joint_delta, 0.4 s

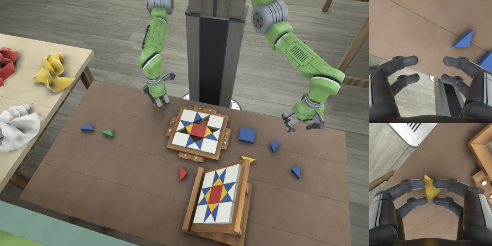R joints -10 -25 21 94 144 111 106, 339 -149 26, 0 0 -100, 67 75 0, 10, tips 19 -15 131, 18 11 131, -18 11 131, -18 -13 131. L joints 40 -27 58 60 144 112 -144, 351 421 79, 0 0 -100, 39 -92 0, 39, tips 18 27 131, 18 -28 131, -18 -28 130, -18 28 131. Torso joints 845. Base. Camera 950 181 914, -51 -18 -84, -27 96 -4

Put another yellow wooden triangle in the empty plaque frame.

R460496538503465558342490t500505497i500490494m500490494r500511494 L500500500500500500500501t500500500i500500500m500500500r500500500 B500500500
